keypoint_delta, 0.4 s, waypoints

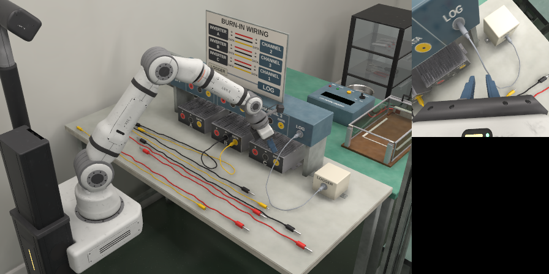R 241 998 1529, 42 90 12, 26 1 -97, 24. Camera 1173, 0 53 85, 100 1 0

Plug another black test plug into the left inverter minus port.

R458539503520501456481501454
